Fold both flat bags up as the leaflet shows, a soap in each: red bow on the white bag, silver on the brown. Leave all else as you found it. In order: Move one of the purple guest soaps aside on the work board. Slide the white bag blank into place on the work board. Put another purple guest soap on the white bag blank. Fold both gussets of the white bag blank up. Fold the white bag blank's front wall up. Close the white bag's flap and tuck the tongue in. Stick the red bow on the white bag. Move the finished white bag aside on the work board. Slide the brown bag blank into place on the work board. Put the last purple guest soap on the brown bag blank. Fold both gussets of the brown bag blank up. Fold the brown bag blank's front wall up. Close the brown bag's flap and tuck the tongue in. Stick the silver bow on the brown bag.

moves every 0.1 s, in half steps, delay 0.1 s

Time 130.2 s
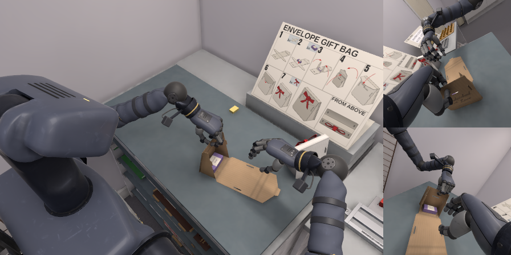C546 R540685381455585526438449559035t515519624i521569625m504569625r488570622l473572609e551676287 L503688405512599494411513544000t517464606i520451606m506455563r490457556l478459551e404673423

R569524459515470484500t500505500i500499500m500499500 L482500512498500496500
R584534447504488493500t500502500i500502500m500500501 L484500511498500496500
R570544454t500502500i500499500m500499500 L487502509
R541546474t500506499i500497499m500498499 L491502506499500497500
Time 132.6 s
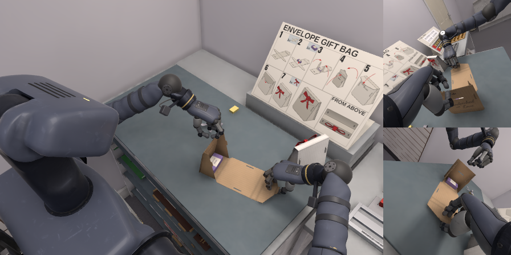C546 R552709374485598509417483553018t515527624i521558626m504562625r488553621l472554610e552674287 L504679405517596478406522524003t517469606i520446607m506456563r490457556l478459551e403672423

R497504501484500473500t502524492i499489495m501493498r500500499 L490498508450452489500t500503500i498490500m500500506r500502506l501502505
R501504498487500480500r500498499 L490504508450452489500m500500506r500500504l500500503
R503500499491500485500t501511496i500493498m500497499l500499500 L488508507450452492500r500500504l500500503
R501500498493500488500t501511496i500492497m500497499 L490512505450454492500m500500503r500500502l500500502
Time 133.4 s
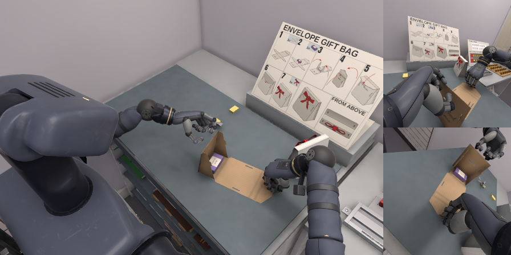C546 R553709373507600495416509554000t516542621i521553624m504555624r488553620l473554610e554670290 L500681407561555444425518436014t517474606i517433607m506456574r490459565l479460558e379690403

R500498500i499490496 L495532497453454491500l500501501
R500488500t501515494i499490496m500496499l500499500 L507532493466466494500
R499472502 L516526486479480496500
R494446506 L514514490489490498500
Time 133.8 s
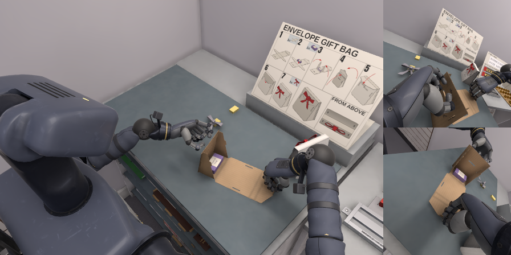C546 R553707373507600495416509554000t516542622i521553624m504554624r488553620l472553610e555669291 L502687406577538449445501417014t517474606i517433607m506456574r490460566l478461559e380700385

R487424509
R477408514i499488495m501495498l500499500
R469406518
R462412526
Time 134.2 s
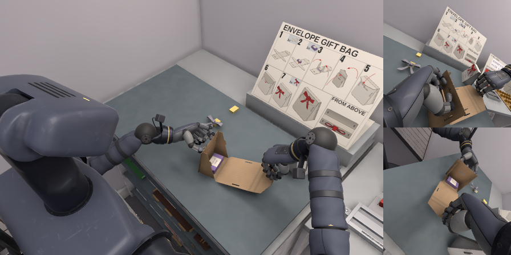C546 R549691375507600495416509554000t516542622i520553624m504554624r488553620l472552610e557665293 L502687405578537450446500416014t517474606i517433607m506456574r490460566l478461559e381701383

R458422528
R459438526
R469458518503500502500 L500500500
R498494499510500514500
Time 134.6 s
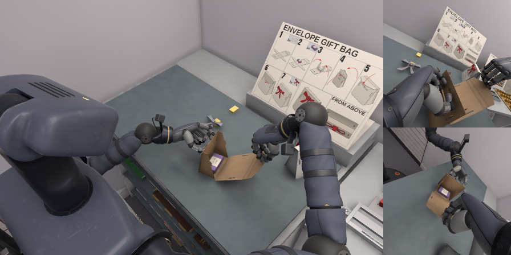C546 R540675381507600495416508554000t516542622i520553624m505554624r488553620l472552610e557659303 L502687405578537450446500416014t517474606i517433607m506456574r490460566l478461559e381701383

R530530479516500527500
R551562469521500535500
R555578466525500540500
R548586469525500540500
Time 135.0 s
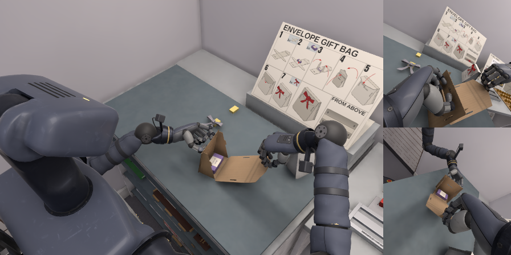C546 R547683377487599508417485553000t516542622i520553624m505554624r488553620l472552610e556665295 L503687405578537450446500416014t517474606i517433607m506456574r490460566l478461559e381701383

R541586474526500538500t501511496i500491496m500496498
R528562482524500537500t500504499i500497499m500499500
R516532489522500533500t500499500i500501500m500501500r500501500l500501500
R509512494513500520500t500498500i500502500m500502500r500503500l500503500
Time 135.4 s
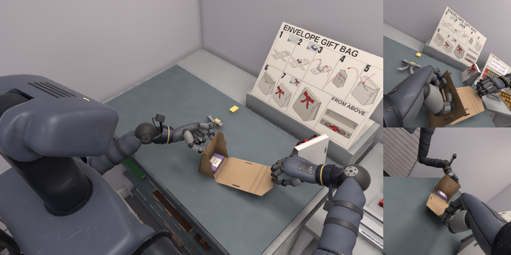C546 R553698373458587527427450547000t515541622i520554625m505555625r488553620l472552610e550676288 L503687405578537450446500416014t517474606i517433607m506456574r490460566l478461559e381701383

R506506494t500497500i500503500m500503500r500504500l500504500
Rt500496500i500504500m500504500r500505500l500505500
R501502498t500488501i500512500m500512500r500512501l500514500
Rt500488501i501512500m500511500r500512501l500513500
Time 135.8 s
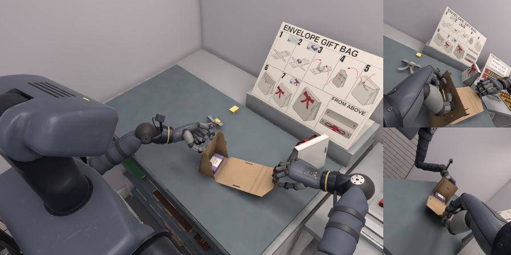C546 R554699372455585528429447546011t515535623i520560625m505561625r487560621l472560610e550677288 L502687405578537450446500416014t517474606i517433607m506456574r490460566l478461559e381701383

R500500500t500491502i501509501r500509501
Rt500495501l501506499
Rr500502500
Rr500501500
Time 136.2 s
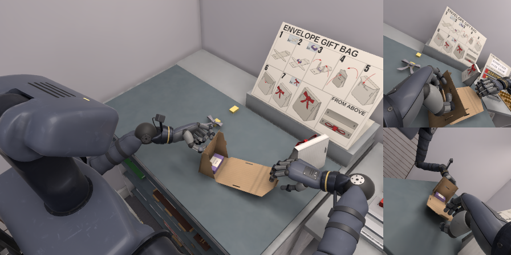C546 R554699372455585528429447546029t515525624i521569626m505569625r487569621l473570609e550677288 L502687405578537450446500416014t517474606i517433607m506456574r490460566l478461559e381701383

R496500502m499501500l500501500 L499500497
R490500508500498500500 L499500494500498500500
R472506518 L499500494
R460508525500498500500e493510507 L499500497500498500500
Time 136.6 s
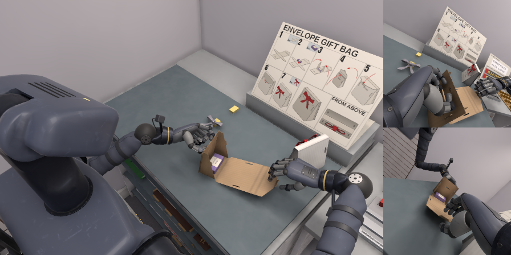C546 R552699374455585528428447545030t515525624i521569626m504569625r487570621l473572609e549678289 L502687404579537450447500415014t517474606i517433607m506456574r490460566l478461559e381702382

R464494519e496504502
R475468513
R479442510
R474426514
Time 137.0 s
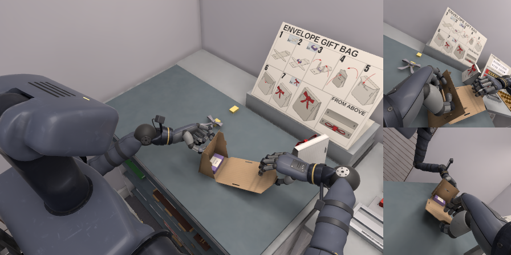C546 R546696377455585527428447545030t515525624i521569626m504570625r487570621l473572609e549678289 L502687404579537451447500415014t517474606i517433607m506456574r490460566l478461559e381702382

R465420521498500496500
R457424527495500492500
R449430531495500492500
R445436534495500492500
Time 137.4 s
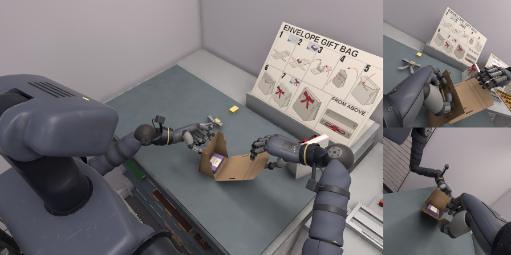C546 R537678383459588525426452546030t515525624i521569626m504570625r487570621l473572609e551674294 L502687404579537451447500415014t517474606i517433607m506456574r490460566l478461559e381702382

R440442538495500492500
R436450540495500492500
R432458542497500493500e499478547
R430466543497500493500
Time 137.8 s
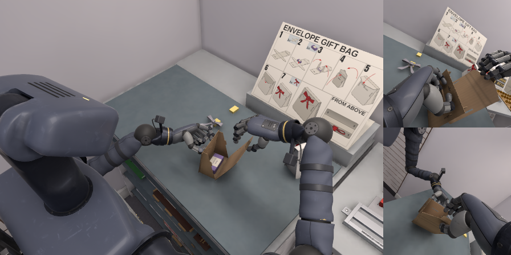C546 R523667391464591522423458548030t515525624i521569626m504570625r487570621l473572609e551669303 L502688404579537451447500415014t517474606i517433607m506456574r490460566l478461559e381702382

R426476545495500492500
R422484547495500492500
R422492547497500493500
R426500545497500493500
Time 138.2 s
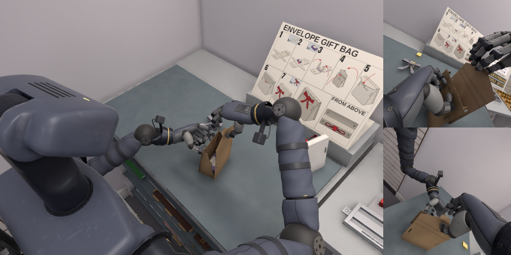C546 R507663401469593519421464549030t515525624i521569626m504570625r487570621l473572609e548666315 L502687404579537451447500415014t517474606i517433607m506456574r490460566l478461559e381702382

R437506538
R450512530 L500502500
R459520523 L497514501496500495500
R465530521 L497528501493500488500
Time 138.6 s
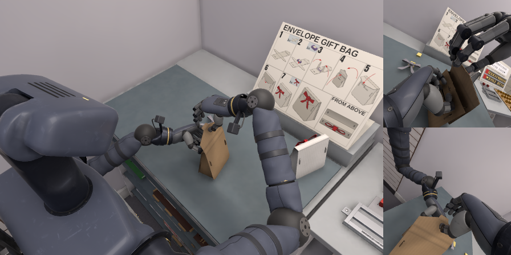C546 R496666408471594518420466549031t515524624i521569626m504570625r487570621l473572609e543666322 L502688404579535450447500415014t517474606i517433607m506456574r490460566l478461559e381702381

R469536518 L496536502493500486500i500499501
R477540514 L496534502491500487500
R485542509 L496522502i499499501
R492534505498500499500t500499501i500502500m500502501r500502500l500501500 L497508501t500496500i500504501
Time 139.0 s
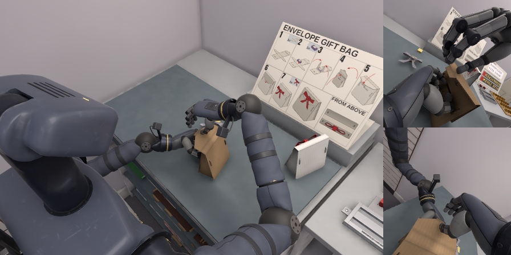C546 R491674412471594518420466549030t515524624i521569626m504570625r487570621l473572609e539670323 L501694405582526449447500415014t517474606i517432608m506456574r490460566l478461559e376701380

R496492502495500492500 L491500506t500495500i500505500
R500452500491500487500t499498500m500501500 L480498513i501505500
R513440491489500481500l500501500 L464498522i501506500
R527454480486500477500 L457498527t500499500
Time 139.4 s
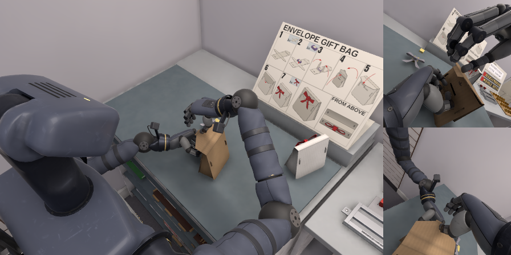C546 R491670411477596513418473551034t515523625i521571626m504571625r487571621l473573609e539666326 L498695407582526449447499415007t517469606i518437608m506456574r490460566l478461559e374699382

R545470467486500474500 L462496523501500498500t500498500i500505500
R554484464485500476500t501500500 L473498516t500497500i500506500
R547492468487500480500 L487498509t500496500
R533496478491500485500 Lt500496500i501506499
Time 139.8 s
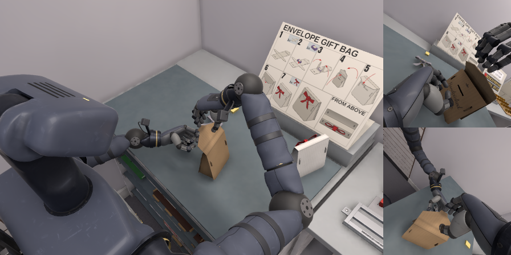C546 R502664404496600502415496553034t515522624i521571626m504571625r487572621l473574609e546654327 L491694411582526449447500415000t517466607i519445609m506456574r490460566l478461559e364693387

R516498489 L500500500t500497500
R505498496497500498500 Lt500497500
Lt500497500
R500500500 Lt500496500
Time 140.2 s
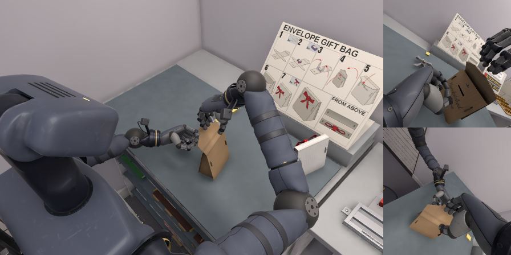C546 R504664402500600499415500553034t515522624i521571626m504571625r487572621l473574609e547653326 L491694411582526449447500415000t517462607i519449608m506456574r490460566l478461559e364693387

Lt500495500
Lt500499499i500502499
R500512500 Lt501498498i501503498m500500498r500500498l501499498
R500534500e503514488 Lm500500497r500500497
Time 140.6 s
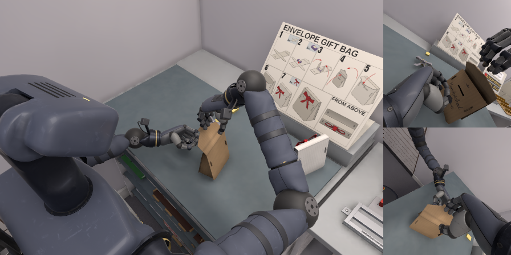C546 R504665402500600499415500553034t515522624i521571626m504571625r487572621l473574609e547653326 L491694411582526449447500415000t517461607i519449608m506456574r490460566l479461559e364693387

R497552501 Lm500500497r500500497l501500497
R490560505 Lm500500497r500500497l500500498
R486556507 L502502497m500500497r500499498
R490552505 L509504494l500499499
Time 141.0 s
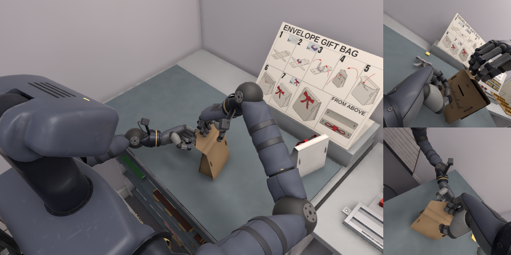C546 R503676403500600499415500553034t515522624i521571626m504571625r487572621l473574609e546659324 L491694411582526449447500415000t518460606i520449607m506456569r490460562l479460556e364693387

R497540501 L516504489r500499499
R503530499 L520504487
R504520498t500501500 L519504489
R501514498m501501501 L515502491500498500500
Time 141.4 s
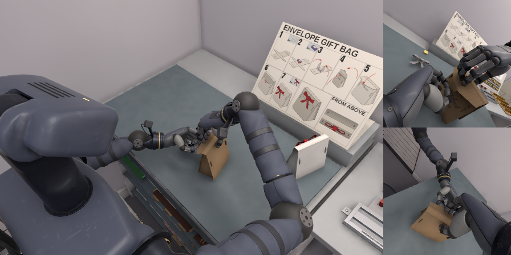C546 R503683403500600500415500553035t515521625i521571626m504571625r487572621l473574609e545662323 L495695409582526449447500415000t518460606i520449607m506456568r490459561l479460555e368696384

L514500493
L515496491i500502499
L515494491
R501502498t500503500m500499500 L515492491
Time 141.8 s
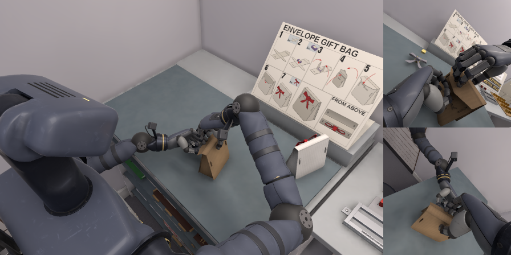C546 R502683403500600500415500553036t515521625i521571626m505572626r487572621l473574609e545662322 L498695407582526450448500415000t518460606i520449607m506456568r490459561l479460555e372699382

R501506498 L514494493
R500508500t500504500 L513498491
R500510500t500504499i500499499 L510500492
R501512498m499499500 L508502495
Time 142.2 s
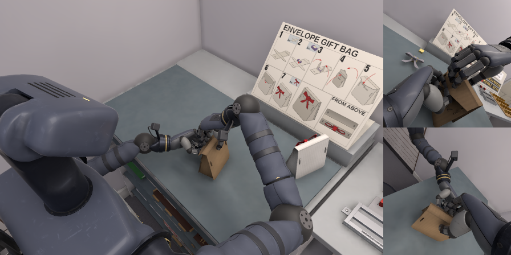C546 R503684403500600499415500553035t515521625i521571625m505571626r487572621l473574609e545663322 L501694405583526450448500415000t518460606i520449607m506456568r490459561l479460555e375701380

R501512498 L505502496
R501512498 L503498499
L500496500501500503500
R500508500t500504500 L500494500i500503499
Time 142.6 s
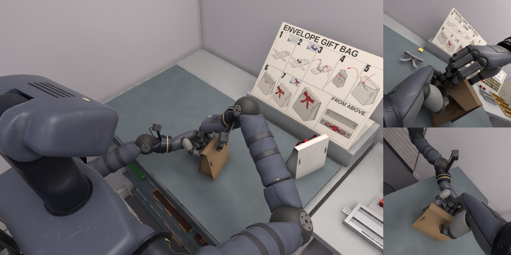C546 R503686403500600500415500553035t515522624i521571625m504571625r487572621l473574609e545663321 L501695405582526449448500415000t518460606i520449608m506456568r490459561l479460555e376701380

R500508500m500498499r500495500l500495500
Rt501506499i500499500 Lt500497498m500500499r499500499l500500499
R501510498 L499498502t501497498
Rr500499500 L496504502499500497500r500499498l500500499
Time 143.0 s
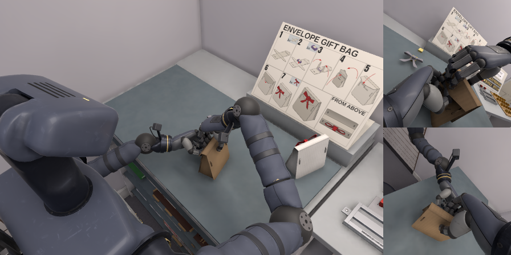C546 R503686403499600500415500553035t515521624i521571625m504571625r487569622l472569609e545664321 L501694405582527449448500415000t517460606i519449608m507456568r490459560l478460555e376701379

R501512498 L495510504m500500499
R501514498 L494512506
R501514498t500505499 L491510506i501503498
R500510500500500500500 L485508509
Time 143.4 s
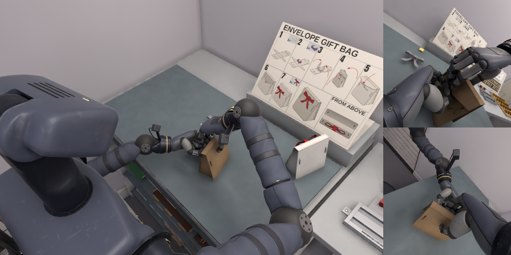C546 R503688403500600500415500553032t515523624i521570625m504570625r487569622l472569609e545664321 L500696406583525449448500415000t518460606i519449608m507456567r490458559l478460554e374700381

R503506499r500498500 L474502514l500500499
R505504496t500504500 L460494525
R507504497 L463492521
R503502499i500499500 L481496511
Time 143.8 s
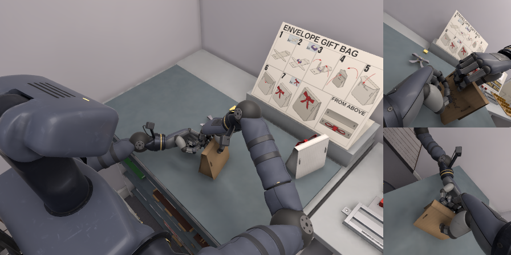C546 R504688402500600500415500552031t515524624i521570625m504570625r487568622l472569609e545665320 L493695410582526450448500415000t518460606i520449608m507456567r490458559l478460553e367695385

Rt500504499m500498500l500499500
R503502499 L502500501t500498499i500502499l501500501
Ri500499500l500499500 Lm500500501r500501501
hold
Rt500504500 Ll500500501
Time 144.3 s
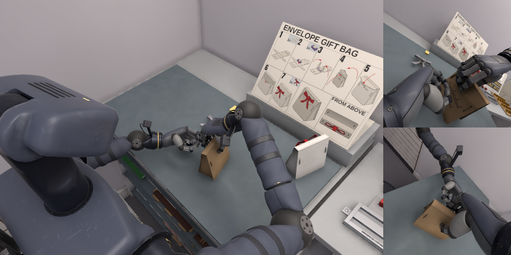C546 R504688402500600500415500552030t515525624i521570625m504569625r487568622l472568609e545665320 L493695410582525450448500415000t517460606i520449608m507456567r490459560l479460554e366694385

R503500499t500502500m500499500r500499500 L506502513507504512500t500500499i500500499m500500501r500500501
R502494501t500501500i500501500m500501500r500500501 L514502537518508528500t500506501i499492500m500500502r500500502l500500502
R499486502t500498500i500502500m500502500r500502500l500502500 L521502559526510541500t500512501i498484500m500499504r499500504l501502503
R492478505t500497500i500503500m500503500r500503500l500504500 L523502565529510547500t500514501i498484500m500499504l501502503
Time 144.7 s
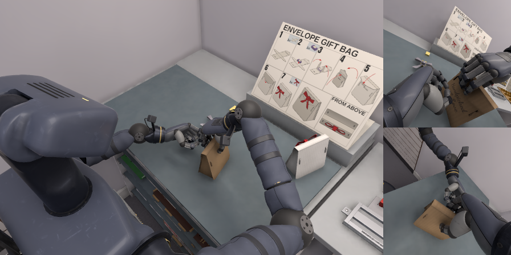C546 R504688402500600500415500553031t515524624i521571625m503570625r487569623l472568609e545665320 L495696415576540449445500417000t517464606i519444607m507456569r490459561l479460556e369694390

R495476504507500512500t500496500i500504500m500504500r500504499l500505500 L523502565531510548500i498488500m500500502r500500502l500501503
R503480499518500531500t500496500m500504500r500507500l500507500 L524502563529510547500t500505500i499495500m500501503r500500502
R514486493527500543500r500505500 L525502561529510547500t500502499
R518490490529500547500 L526504559531510548500
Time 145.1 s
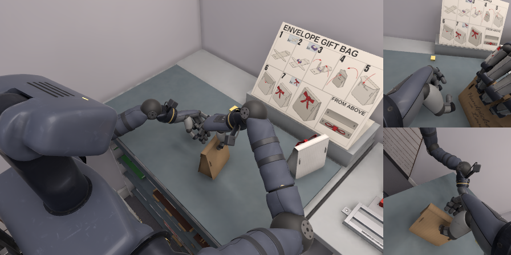C546 R504683403481598511417478551040t515520624i521575625m503575625r487576622l472576609e545669315 L499698431549577458438497422017t517476607i517430607m507457574r490459565l478461559e386685411

R517490492528500549500t500499500i500501500r500501500l500503500 L526504559531510548500r500501501
R514492493530500550500t500498500m500501500 L526506559529510547500
R513492494531500548500 L526506559529510547500
R514494493529500547500 L526506559530510546500
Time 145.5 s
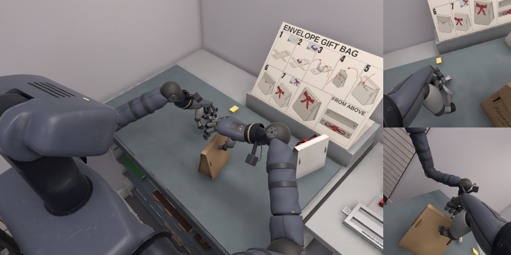C546 R505680402453583529429445544043t515518624i521576625m503576625r487577622l472578609e542678308 L503700443520594472435492425018t517476606i517430607m507457574r490460566l478461559e399678419

R512498496523500538500t500502500m501500500r500497499l500498500 L523506553528510542500
R506508499511500519500t501506500i500498500m501499500 L517506540522506533500
R498508499t500501500i500500501m501500500l500498500 L510502525513504520500
R498504499t500504500i500497500m500498500 L502500511506502509500
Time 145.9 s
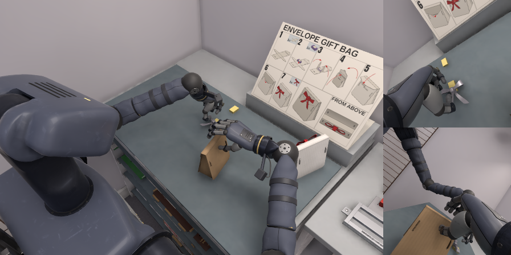C546 R507680402436567539443426535039t515521624i521575625m504576625r487574621l472576609e535687304 L506702454491599489433486427018t517476606i517430607m507457574r490460566l478461559e418669424

Rt500500501i500499500m499500500
Rt500505500i500497500m500499500
Rt500498500i500499500m500498500
Ri500501500 L501508498
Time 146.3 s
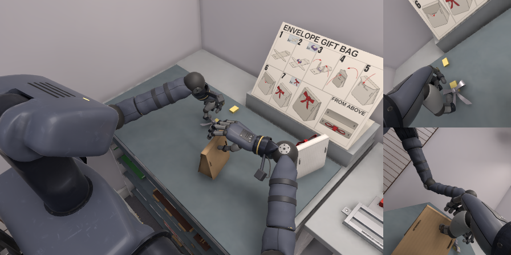C546 R507680402437567539443426535035t515523624i521572625m504574625r487574621l472576609e535687304 L506702454490599490433486427018t517476606i517430607m507457574r490460566l478461559e418668424

Ri500501500 L501522498
L499532497500498500500
L499534497
L499530497501498498500
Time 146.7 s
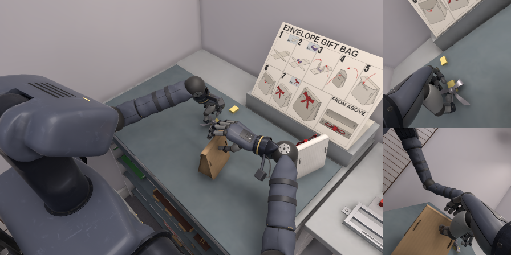C546 R507680402437567539443426535038t515520624i521573625m504573625r487574621l472576609e535687304 L506707454490599490434486426018t517476606i517430607m507457574r490460566l478461559e418671423

L498522499
L498514499t500495500i500505500
hold
L500502500i500505500
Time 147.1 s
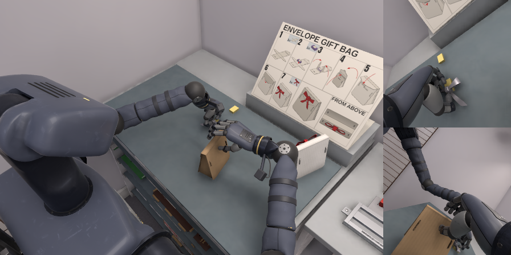C546 R507680402437567539443426535038t515520624i521573625m504573625r487574621l472576609e535687304 L506711454490599491434487426012t517473606i517434608m507457574r490460566l478461559e417672422

Li500505500
Lt500499500i500505500
Lt500498500i500505500
Lt500497500i500505500
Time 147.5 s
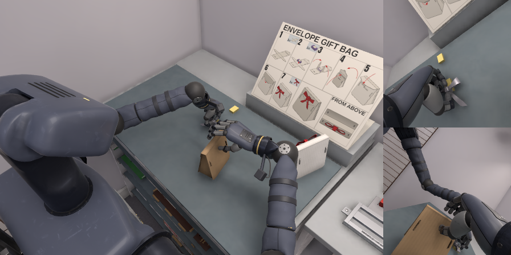C546 R507680402437567539443426535038t515520624i521573625m504573625r487574621l472576609e535687304 L506711454490599491434487426007t517471606i518439608m507457574r490460566l478461559e417672422

Lt500496500i500505500
Lt500501500i500505500
Lt501499499i501502498
Lt501496498i501504497m500500498r500499498l501499498
Lt501493497i501505496m500500497r500500497
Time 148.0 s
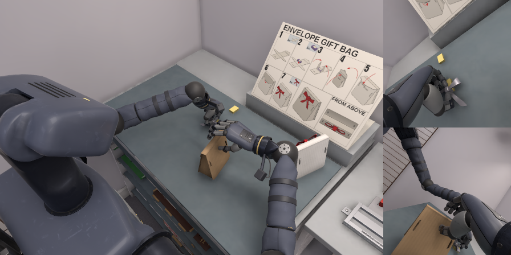C546 R507680402437567539443426535038t515520624i521573625m504573625r487574621l472576609e535687304 L506711454490599491434487426005t518470606i518442608m507457574r490460566l478461559e417672422

L499486497m500500497r500500497l501499497
L499464494t500495498i501507496m500500497r500500497
L495452485500506488500m500500497r500500497l500500498
L487456472502520471500m500500497r500500497l500500498
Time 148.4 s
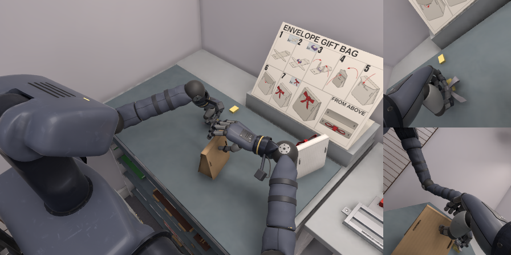C546 R507680402437567539443426535038t515520624i521573625m504573625r487574621l472576609e535687304 L506706453491599491434488426002t518467605i518441608m507457570r490460562l479460556e415671423

L480468461505530456500
R497500501 L479474455505532448500t499497499i501508496m500500497r500499497l500499498
L481478452503534447500
L481480452502534449500m500500497r500499497l500499498e400508478
